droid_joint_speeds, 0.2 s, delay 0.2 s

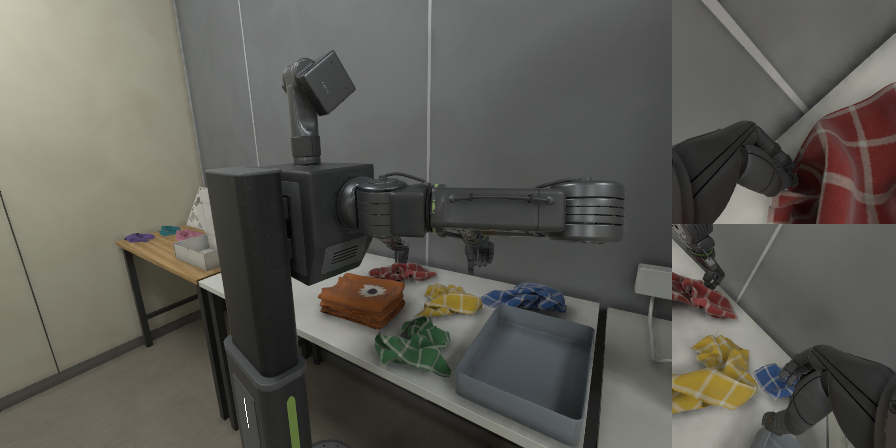R joints 92 63 -109 130 38 -55 71, 473 -181 174, 8 2 -100, 96 26 9, 44, tips 13 11 104, 18 68 105, 3 68 105, -11 68 102, -23 70 92. L joints 74 31 -110 66 43 -40 79, 656 225 14, 3 1 -100, -98 -19 -3, 0, tips 12 -28 105, 18 -40 105, 4 -41 106, -11 -38 102, -24 -40 92. Torso joints 742. Base. Camera -357 -608 547, 60 76 -25, 77 -63 -6

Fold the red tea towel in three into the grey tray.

[0.00, 0.00, 0.00, 0.00, 0.00, 0.00, 0.00, 0.45, 0.000, 0.000, 0.000, 0.000, 0.000, 0.000, 0.000, 0.000, 0.000, 0.000, 0.000, 0.000, 0.000, 0.000, 0.000, 0.00, 0.01, 0.00, 0.04, -0.02, -0.02, 0.03, 1.00, 0.000, 0.000, 0.000, 0.000, 0.000, 0.000, 0.000, 0.000, 0.000, 0.000, 0.000, 0.000, 0.000, 0.000, 0.000, 0.000, 0.000, 0.000, 0.00]
